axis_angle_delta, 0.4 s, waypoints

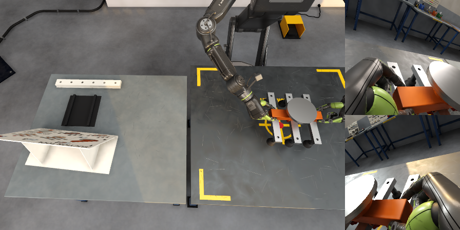R 640 -84 141, 1 88 -47, 100 -1 0, 20, tips 18 22 124, 16 70 126, 6 45 62, -10 43 56, -22 42 51. L 644 118 140, 2 -88 -47, -100 -1 -2, 21, tips 13 -21 124, 14 -69 125, 6 -45 63, -11 -42 56, -22 -41 51. Base. Camera 1074 -501 965, -45 -4 -89, -4 100 -3

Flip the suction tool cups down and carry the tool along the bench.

right position: -1.0 -0.8 -2.0; rotation: 0.06 -0.99 0.09 3.5; gripper: 0.5; thumb: 0.5 3.7 -1.5; index: 0.4 -3.4 -1.4; ring: 0.0 -0.1 0.0; little: 0.0 0.0 0.0
left position: -0.9 -0.4 -1.6; rotation: 0.02 -1.00 0.02 3.2; gripper: 0.7; thumb: 0.8 -3.9 -1.5; index: 0.6 3.3 -1.3; middle: 0.0 0.0 0.0; ring: 0.0 0.0 0.0; little: 0.0 0.0 0.0
base: 0.0 0.0 0.0
